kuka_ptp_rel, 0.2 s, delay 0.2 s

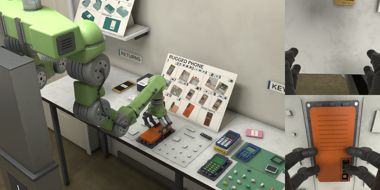R joints -6 -2 33 73 133 130 49, 494 -151 34, 0 1 -100, 0 100 1, 47, tips 19 -32 131, 18 31 131, -18 31 131, -18 -31 131. L joints 19 0 75 31 130 134 -159, 531 357 164, 0 0 -100, 0 -100 0, 126, tips 18 74 147, 18 -74 147, -18 -74 147, -18 74 147. Torso joints 781. Base. Camera -617 -1088 1077, 63 59 -50, 66 -75 -3

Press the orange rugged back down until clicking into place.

R: PTP_REL {A1 -0.20, A2 0.05, A3 -0.79, A4 0.05, A5 0.59, A6 -1.22, A7 0.96}
